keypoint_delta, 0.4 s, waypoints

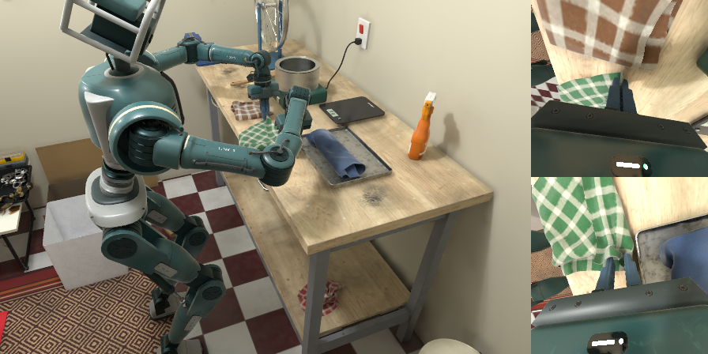R 73 729 1154, -11 94 32, 94 0 33, 18. L -9 739 1352, 7 98 -19, 94 0 35, 2. Base. Camera 1647, -1 61 79, 100 1 0

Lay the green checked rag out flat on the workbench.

R497451481505505487505505487 L500500500504500501496500498
